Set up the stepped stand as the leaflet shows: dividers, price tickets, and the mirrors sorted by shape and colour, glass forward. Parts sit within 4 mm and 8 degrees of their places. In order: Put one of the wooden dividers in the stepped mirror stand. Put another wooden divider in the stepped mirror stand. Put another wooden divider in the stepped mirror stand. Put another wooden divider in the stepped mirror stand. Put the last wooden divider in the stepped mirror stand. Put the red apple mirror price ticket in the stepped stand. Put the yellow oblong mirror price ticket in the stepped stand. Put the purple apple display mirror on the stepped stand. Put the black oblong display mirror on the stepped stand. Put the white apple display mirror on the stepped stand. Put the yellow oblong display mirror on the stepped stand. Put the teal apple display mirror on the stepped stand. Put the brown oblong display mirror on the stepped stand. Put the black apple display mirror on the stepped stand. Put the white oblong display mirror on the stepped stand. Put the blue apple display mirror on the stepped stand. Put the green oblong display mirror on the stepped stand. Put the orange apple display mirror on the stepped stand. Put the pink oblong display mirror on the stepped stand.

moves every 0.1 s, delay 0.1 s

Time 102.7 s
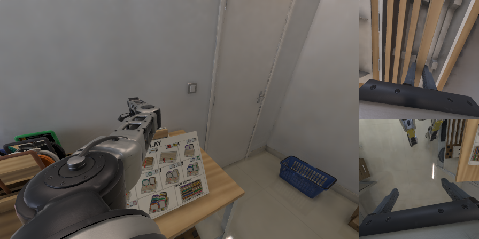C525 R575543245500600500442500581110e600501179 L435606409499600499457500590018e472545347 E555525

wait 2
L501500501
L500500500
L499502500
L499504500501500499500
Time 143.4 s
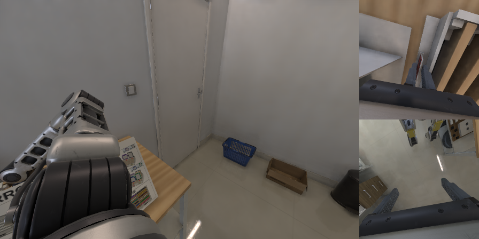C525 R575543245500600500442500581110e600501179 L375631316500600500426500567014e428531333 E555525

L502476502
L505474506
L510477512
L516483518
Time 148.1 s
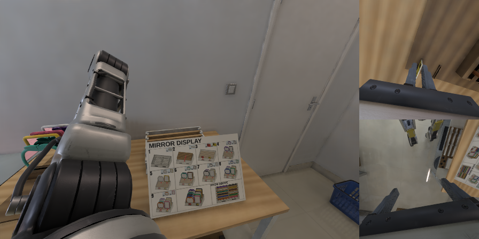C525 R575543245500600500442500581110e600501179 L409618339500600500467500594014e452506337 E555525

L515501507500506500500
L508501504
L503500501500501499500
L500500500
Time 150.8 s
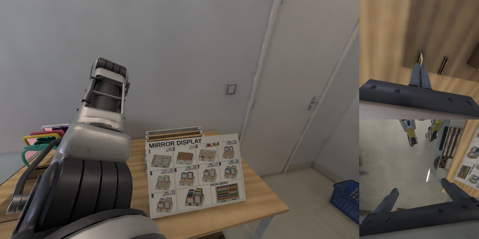C525 R575543245500600500442500581110e600501179 L415626343500600500477500597002e451509338 E555525

L474474495
L461480492
L455483491
L457485491
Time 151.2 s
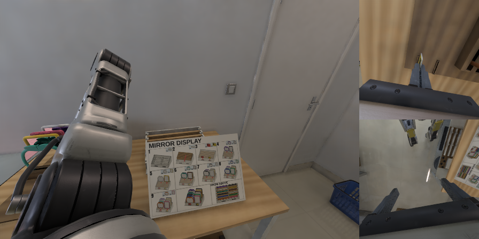C525 R575543245500600500442500581110e600501179 L405615341500600500477500597002e452506337 E555525

L465487492500500500500
L474491494
L486495497
hold
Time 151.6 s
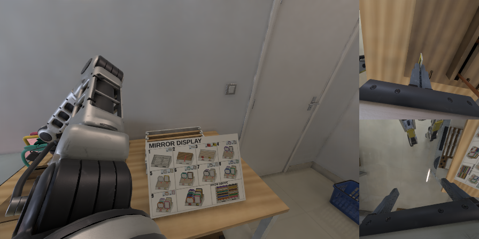C525 R575543245500600500442500581110e600501179 L390609337500600500477500597002e446509336 E555525

L500500500
hold
B499500499
B493500489
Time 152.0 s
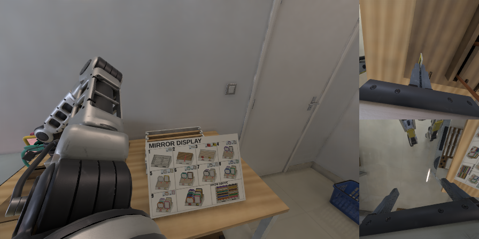C525 R575543245500600500442500581110e600501179 L389609337500600500477500597002e446510336 E555525

B483500473
B475501462
L499499499 B475501462
B483501475
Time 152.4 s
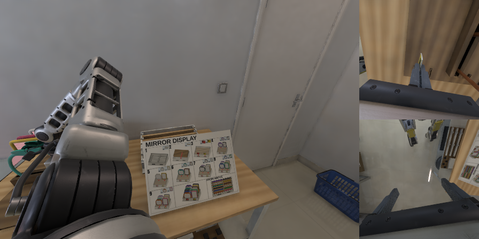C525 R575543245500600500442500581110e602501182 L389609337500600500477500597002e445510337 E555525

B496500489
L501501501 B510500493
B522500486
B532499477
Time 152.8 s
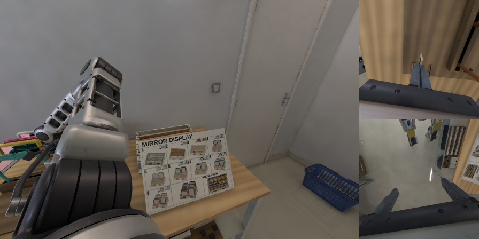C525 R575543245500600500442500581110e600501179 L389609337500600500477500597002e445510336 E555525

L502499501 B541499469
B549498462
B556498455
L501500501 B562497451
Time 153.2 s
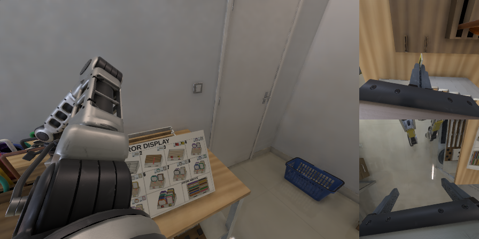C525 R575543245500600500442500581110e599501179 L389609337500600500477500597002e442509334 E555525

R501500499 B566497449
B568497447
B568497446
B566496447
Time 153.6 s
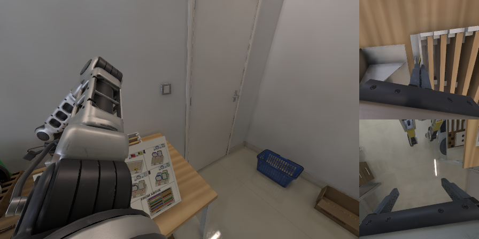C525 R575543245500600500442500581110e598501179 L389609337500600500477500597002e441509333 E555525

B563496450
B559497454
B553498459
B545499465
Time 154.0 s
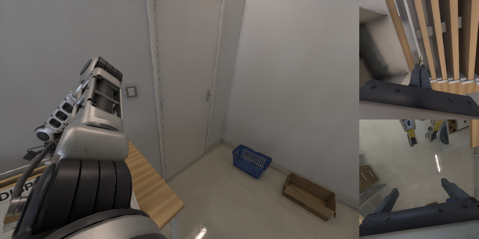C525 R575543245500600500442500581110e598501178 L389609337500600500477500597002e442509334 E555525

R499500500 B535499472
B525500479
L498500499 B515500488
L498500498
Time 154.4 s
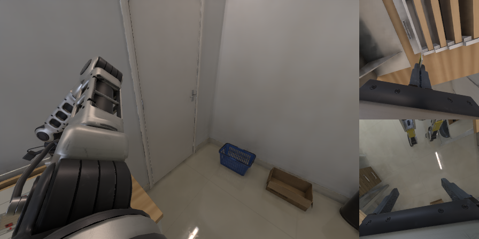C525 R575543245500600500442500581110e599501179 L389609337500600500477500597002e444509336 E555525

hold
L499500499
hold
hold
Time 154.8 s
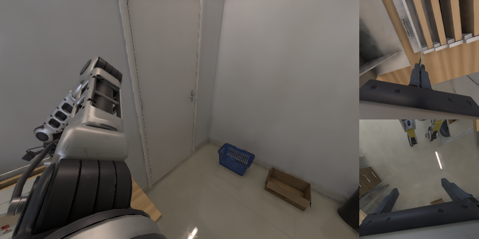C525 R575543245500600500442500581110e600501179 L389609337500600500477500597002e446510337 E555525

hold
hold
L496502494500496500500
L491504488499492501500
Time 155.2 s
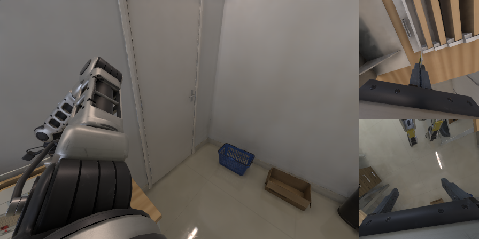C525 R575543245500600500442500581110e600501179 L389609337500600500477500597002e446510336 E555525

L487505482499488501500
L485506480499485502500
L484507479499482502500
L484507479498482502500
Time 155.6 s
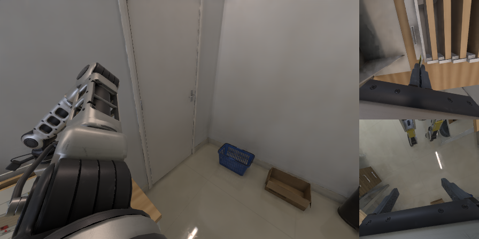C525 R575543245500600500442500581110e600501179 L383611329498600498458501591002e442513337 E555525

L484508479498482502500
L485510479499482503500
L486516481500485503500
L488520484499488502500
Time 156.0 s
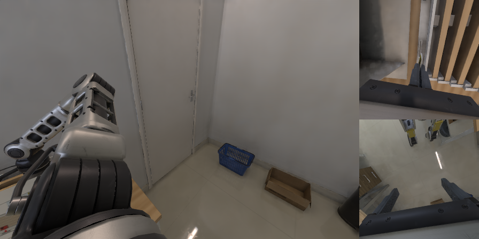C525 R575543245500600500442500581110e600501179 L377615320496600496436501576002e438519336 E555525

L491519488499492501500
L494514492500495501500
L497507496500497501500
L499502498
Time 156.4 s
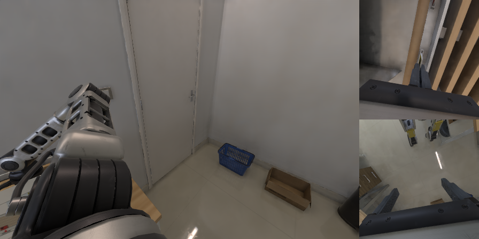C525 R575543245500600500442500581110e600501179 L373622315495600494427500569002e433526335 E555525

L500500500
hold
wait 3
L498507501
L496513502
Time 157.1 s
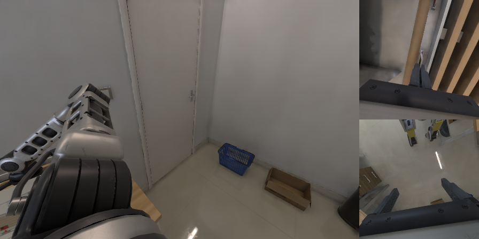C525 R575543245500600500442500581110e600501179 L373623315495600494427500569002e432526335 E555525

L497515502
L499511501
L500507500
L500504500
